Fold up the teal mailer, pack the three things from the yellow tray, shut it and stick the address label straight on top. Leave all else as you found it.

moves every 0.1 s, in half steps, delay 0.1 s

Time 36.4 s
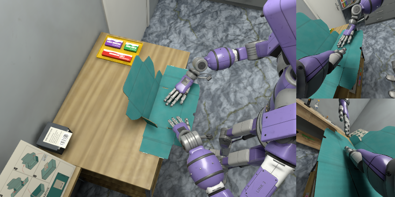C562 R539794411477595479434469432030t555604575i527644597m504653602r482645597e634741452 L543773349512599496537492408027t555396574i527356596m504350606r482355597e572716259

Ri500501497 L601534525513492515500m500500499
Ri500501496 L598532526513492515500m500495494
L597536528513494515500m500495494
Ri500501496m496478519 L594540529513494515500m500495494
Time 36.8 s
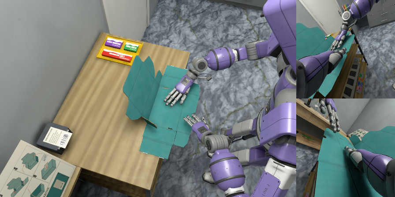C562 R539794411477595479434469432030t555604575i527644595m504654601r482645597e634741452 L564780354501600506543505410027t555396574i527356596m504350606r482355597e586723256

Ri500499502 L581550525511494514500
Ri500500501 L555574520510496511500
R505512509509502484500i500499503 L519590517508498508500
R507488510518502475500i500499502r500498502 L485586520505500504500
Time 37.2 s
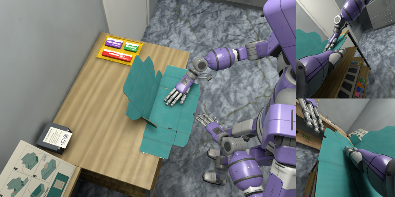C562 R539793411478596480433470432030t555604575i527645595m504654601r482645597e634741453 L576794359493599514545515412027t555396574i527356596m504350606r482355597e603732259

R507464510526504466500 L462566521504500502500
R505450509531504464500 L449536521
R502446510531502465500m498480515r500501499 L451514516
R492448514530496467500m500484512 L470502509
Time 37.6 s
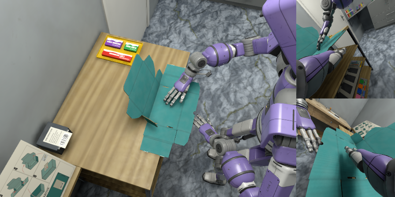C562 R540783413497600497430496429023t555604575i527644596m501641614r482644599e626737457 L567803363492599515545517412027t555396574i527356596m504350606r482355597e598736265

R478454519526486470500
R462464527523472477500m501496503r500501499
R452480529516462483500m501501499
R456502526512466488500m502515489 L500502500
